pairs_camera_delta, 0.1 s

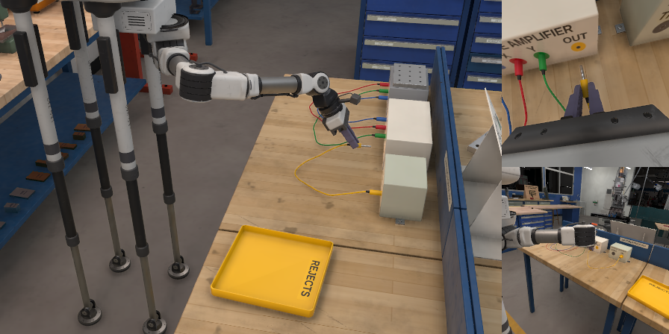R 313 -75 1753, 56 75 35, -21 54 -82, 12. Base. Camera 971, -1 -83 -55

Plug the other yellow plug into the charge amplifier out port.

position x=+13 y=+4 z=-1 rotation rx=-0.1 ry=+0.5 rz=+0.0 grip=-12 | base forward=+0 left=+0 turn_left=+0.0
